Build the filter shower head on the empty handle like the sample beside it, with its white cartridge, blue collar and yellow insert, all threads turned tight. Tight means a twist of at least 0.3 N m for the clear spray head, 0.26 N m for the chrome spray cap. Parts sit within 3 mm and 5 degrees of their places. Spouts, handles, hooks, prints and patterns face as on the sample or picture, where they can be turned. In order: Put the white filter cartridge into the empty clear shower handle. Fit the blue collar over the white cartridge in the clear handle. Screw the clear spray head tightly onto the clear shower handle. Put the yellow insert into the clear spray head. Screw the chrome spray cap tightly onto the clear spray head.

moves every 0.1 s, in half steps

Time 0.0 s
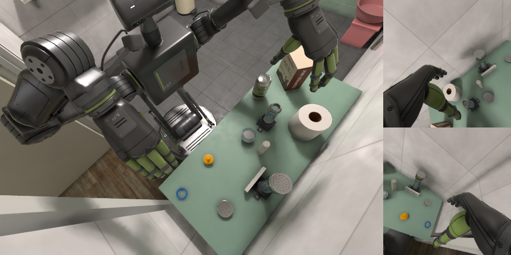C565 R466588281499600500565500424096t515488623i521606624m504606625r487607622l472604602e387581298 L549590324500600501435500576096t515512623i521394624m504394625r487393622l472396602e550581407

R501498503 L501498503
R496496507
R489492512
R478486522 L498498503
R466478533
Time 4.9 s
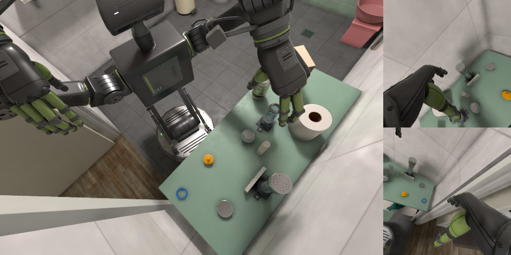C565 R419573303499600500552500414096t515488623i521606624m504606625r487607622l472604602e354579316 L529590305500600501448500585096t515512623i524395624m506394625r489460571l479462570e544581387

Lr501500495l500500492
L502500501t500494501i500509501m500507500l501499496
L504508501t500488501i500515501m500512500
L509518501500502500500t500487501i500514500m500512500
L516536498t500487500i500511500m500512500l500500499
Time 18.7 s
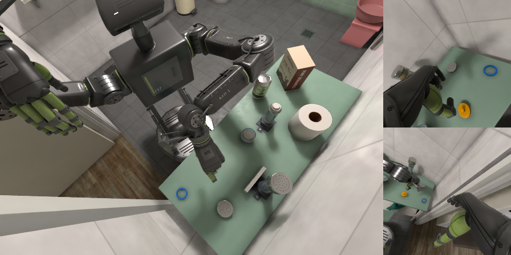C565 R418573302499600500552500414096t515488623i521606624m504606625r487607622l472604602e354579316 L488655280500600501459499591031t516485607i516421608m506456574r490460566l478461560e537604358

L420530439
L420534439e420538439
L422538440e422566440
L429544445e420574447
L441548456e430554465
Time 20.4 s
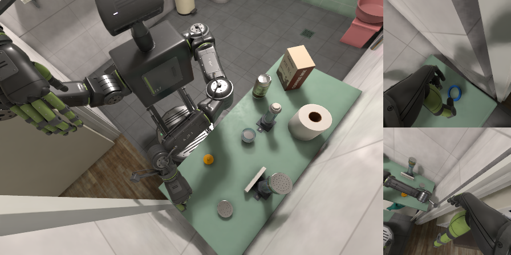C565 R419573302499600500552500414096t515488623i521606624m504606625r487607622l472604602e354578316 L461675259500600500459500591031t516485607i516421608m506456574r490460566l478461560e506626338

L502496504
hold
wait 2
L499508504
L498520506
L500530507
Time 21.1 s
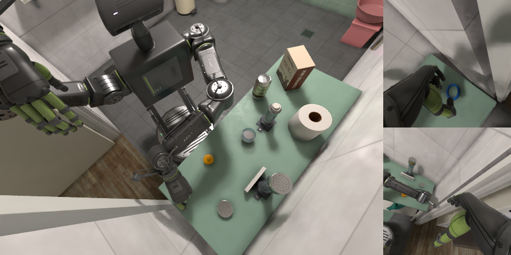C565 R419573302499600500552500414096t515488623i521606624m504606625r487607622l472604602e354578316 L461678260500600500459500591031t516485607i516421608m506456574r490460566l478461560e507627338

L500534507
L498530506
L498524506500502500500
L499516504e497520498
L501510503e499526502
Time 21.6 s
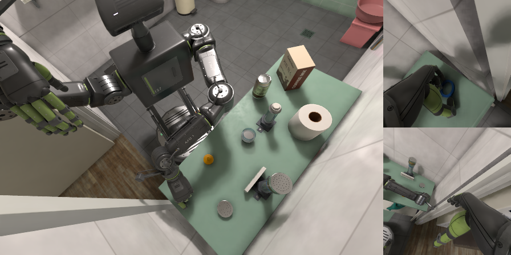C565 R419573302499600500552500414096t515488623i521606624m504606625r487607622l472604602e355579316 L461685261500600500459500591031t516485607i516421608m506456574r490460566l478461560e507632338

Re498502499
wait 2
L501498503
hold
L501500503
L501502503
Lt499500500
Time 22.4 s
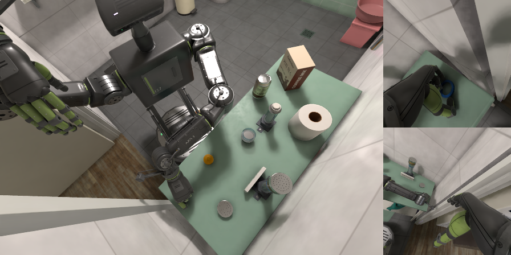C565 R419573303499600500552500414096t515488623i521606624m504606625r487607622l472604602e355578316 L461685261500600500459500591031t516485607i516421608m506456574r490460566l478461560e507635338

hold
Lt499500501
Li499500501
Lt500496499i500505500
Lt501496499
hold
L501502503i500501500
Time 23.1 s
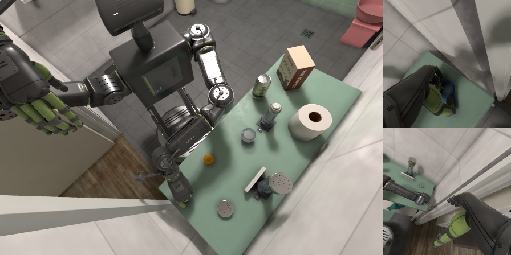C565 R419573302499600500552500414096t515488623i521606624m504606625r487607622l472604602e355579316 L461685261500600500459500591026t516482607i516425608m506456574r490460566l478461560e507635338

Lt500497499i500503499m500500499r500500499l500500499e495494497
Re497502501 Lt500496499i501504499m500500497r500500497l501500497
L501500503
L501494503500498500500m500500497r500500497l501499497
L501488503m500500497r500500497l501499497
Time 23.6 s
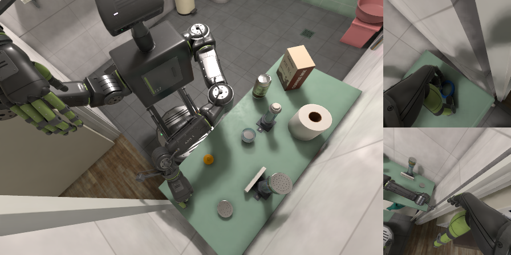C565 R419573302499600500552500414096t515488623i521606624m504606625r487607622l472604602e355578316 L461685261500600500458500591025t516481606i517425607m506456571r490460563l479461556e507633338

L501478503500498500500i500504499m500500497r500500497
L502474504500496500500
L506466506500494500500m500500497r500500497l500500498
L511458509500494500500
L529446522500490500500
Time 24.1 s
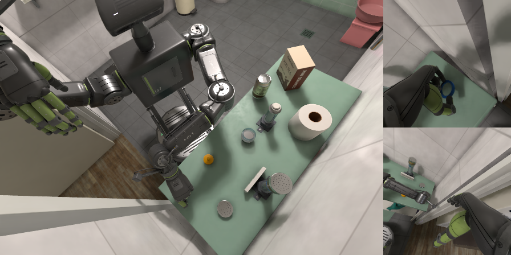C565 R418573302499600500552500414096t515488623i521606624m504606625r487607622l472604602e355578316 L462677262500600500454500589025t516481606i516425607m506456566r490460559l479460553e508630338

L546436536500486500500m500499498r500499499l500499499
L563434549500484500500
L572440558500484500500e569464530
L579446562500482500500r499499499e573448539
L580452563502482501500e571448545
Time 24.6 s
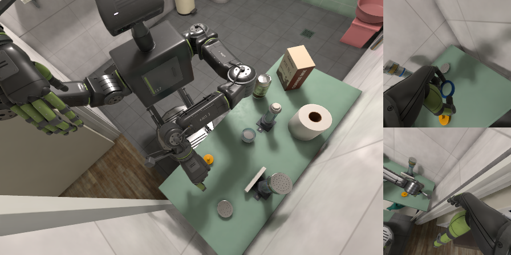C565 R419573302499600500552500414096t515488623i521606624m504606625r487607622l472604602e355578316 L481661276500600499441501581026t516481606i516425607m506455565r490459558l479459552e524620345

L581456566502482501500
L583460567503482499500
L585464567503482499500
L585468567500482500500
L587470568500482500500e560482564
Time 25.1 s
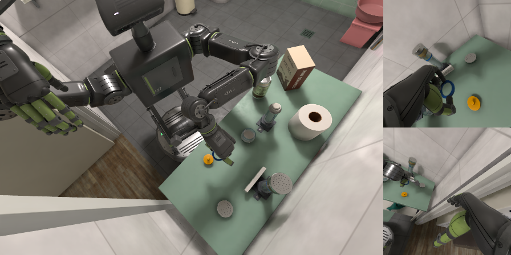C565 R419573302499600500552500414096t515488623i521606624m504606625r487607622l472604602e354579316 L503652293500600499429501570026t516481606i516425607m506455565r490459558l478459552e543614359

L587472568503482499500e555464573
L586474570503484499500e550468577
L584476568500482500500e549482578
L587480568500482500500e543480584
L587482568500482500500e538482588
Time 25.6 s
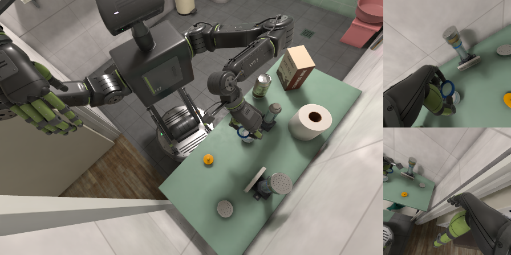C565 R419573302499600500552500414096t515488623i521606624m504606625r487607622l472604602e354579316 L527646310500600499418500557026t516481606i516425607m506455565r490459558l478459552e556607380

L589484569502482501500e534496585
L587488568503484499500e533508584
L584490566501484498500
L577494561501484498500
L565494551500486500500
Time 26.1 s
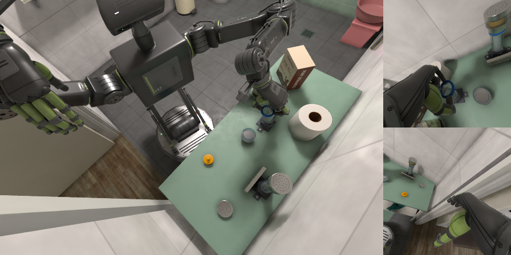C565 R419572303499600500552500414096t515488623i521606624m504606625r487607622l472604602e354579316 L549643327500600500410500544026t516481606i516425607m506455565r490459558l478459552e564609403

L551496539500490500500
L534498528501494498500
L522500517501496498500
L516500513500496500500
L512498511500496500500
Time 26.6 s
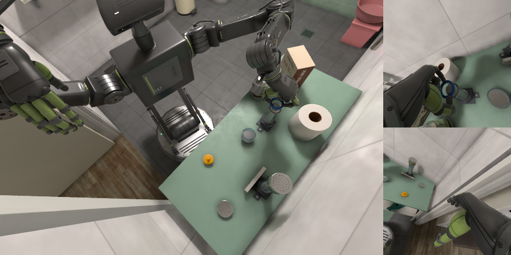C565 R419572303499600500552500414096t515488623i521606624m504606625r487607622l472604602e354579316 L557643333500600500408500539026t516481606i516425607m506455565r490459558l478459552e566612411

L507498507
hold
hold
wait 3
L498500499
hold
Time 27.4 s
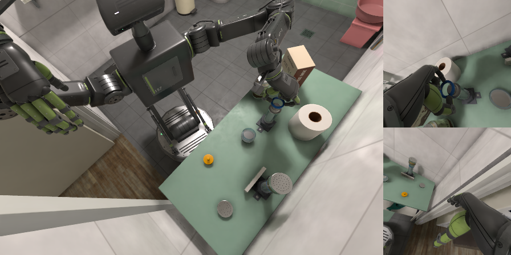C565 R419572303499600500552500414096t515488623i521606624m504606625r487607622l472604602e354579316 L557643334500600500408500539026t516481606i516425607m506455565r490459558l478459552e566612412

L498498499
hold
hold
L501506498497500501500
L502514497496500502500
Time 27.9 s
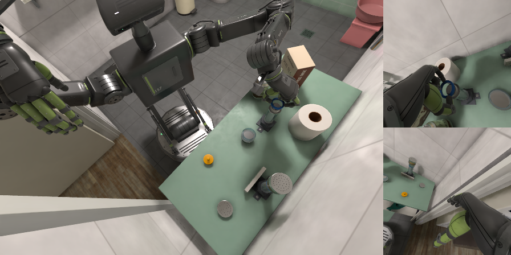C565 R419572303499600500552500414096t515488623i521606624m504606625r487607622l472604602e354579316 L557644333500600499408500539026t516481606i516425607m506455565r490459558l478459552e566613412

L501518498496500502500
L499518497
L500516500
L500512500e499496504
L499512502e499498504
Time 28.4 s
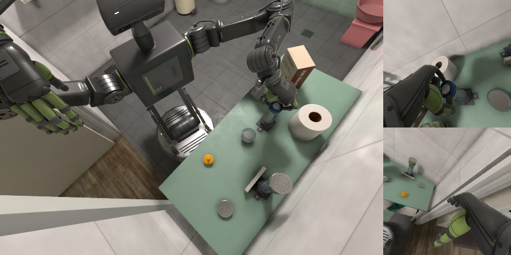C565 R419572303499600500552500414096t515488623i521606624m504606625r487607622l472604602e354579316 L557649332499600497408500539026t516481606i516425607m506455565r490459558l478459552e567614413

L499514502t499497499r500499500
L499514502
L500510500
hold
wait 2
Lt500498500i501502500
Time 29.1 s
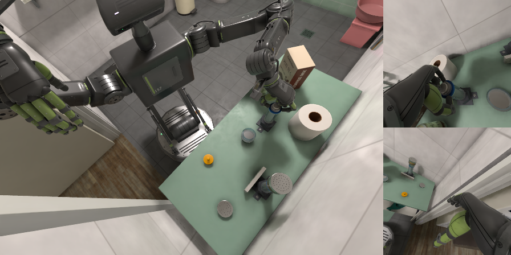C565 R419572303499600500552500414096t515488623i521606624m504606625r487607622l472604602e354579316 L557652333499600497408500539025t516481606i516425607m506455565r490458558l479459552e567615413

L500498500t500501500i500501500
L500492500t499502501i500498500
L500484500t499503501i499497500
L500468500
L499456502i499498501m500500501r500500501l500500501
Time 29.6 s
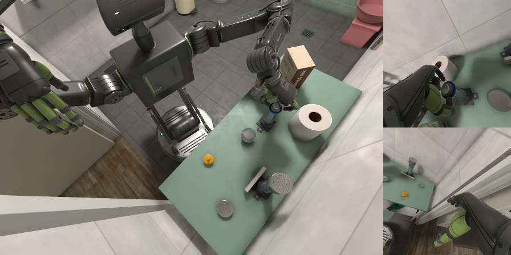C565 R419572303499600500552500414096t515488623i521606624m504606625r487607622l472604602e354579316 L557648332499600497408500539030t515484607i516423607m506455565r490458558l479459552e567614413

L497450501503500499500t501501500m500501505r500500503
L498450499504500498500m500500506r500500504l501503503
L500460500m500500506r500500504l501502505
L500470500t500501500m500500505r500500503
L500482500
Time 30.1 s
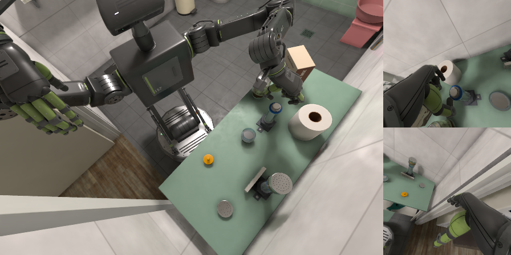C565 R419573303499600500552500414096t515488623i521606624m504606625r487607622l472604602e354579316 L557637333500600499408500539031t516485607i516421608m506456572r490458563l479461557e566610411

L500488500503500499500m500501502r500500502l500500502
hold
L499498502500500500500r500501501
Lr500501501
hold
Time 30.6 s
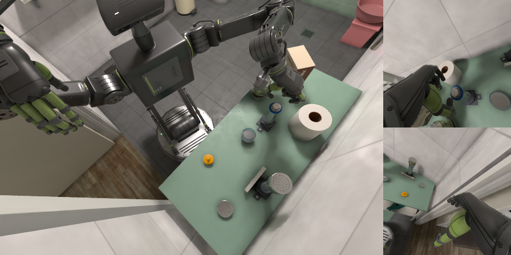C565 R419573303499600500552500414096t515488623i521606624m504606625r487607622l472604602e354579316 L557636333500600500408500539031t516485607i516421608m506457574r490459565l479461559e565609410

L500498500
Lt501501504i500497505m500500504
Lt503508512i502488514m499495523
Lt502517515i504479515m498472544
Lt496523511i505478509m498448544r500501501
Lt498519505i505489504m500444528
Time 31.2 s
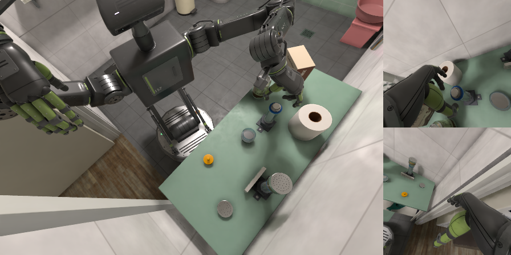C565 R419572303499600500552500414096t515488623i521606624m504606625r487607622l472604602e354579316 L557636332500600500408500539070t517501623i519400624m504433617r490459565l479461559e565609410

Li505498501m503465507
Lt501504499i503499500m502482500
hold
hold
L491498496t499485501i501509500m500513500
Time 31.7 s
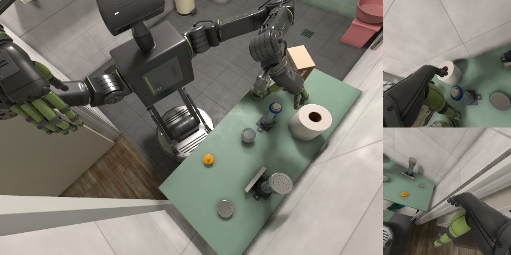C565 R419572303499600500552500414096t515488623i521606624m504606625r487607622l472604602e354579316 L557636332500600500408500539096t516512623i523397625m506394625r490460566l479461559e565609410

L481498489500498500500t499489502i501511500m500512500e494484484
L463502476500496500500t499491501i500510500m500512500e487468469
L447508464500496500500t500494500i500502499m500505500e478456457
L434524455500494500500t500495500m500502500e474458442
L429540452500492500500t501481500i499508500m500508499r500500498l500499499e474476427
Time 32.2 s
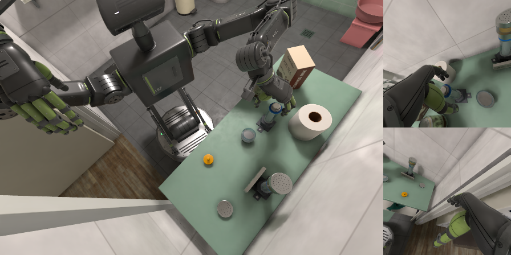C565 R419572303499600500552500414096t515488623i521606624m504606625r487607622l472604602e354579316 L546639325500600500407500536074t515497624i524408625m506408625r490460566l479461559e561601401

L435560457500490500500t500491501i500505501m500505500r500500499l500499500e480498426
L448576466499492502500t500502500i500501500m500501500r500500501l500500501e484516434
L467574478499494502500r500500501
L482564488500494500500
L492546497
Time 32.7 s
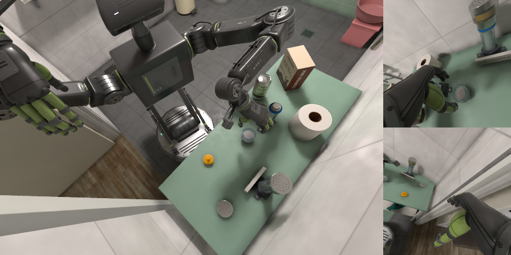C565 R419573302499600500552500414096t515488623i521606624m504606625r487607622l472604602e354579316 L534657317500600500404500528069t515495625i524411625m506411625r490460566l478461560e558604385

L497532501500498500500m500499500
L499520502t500501500
L499512502
hold
hold
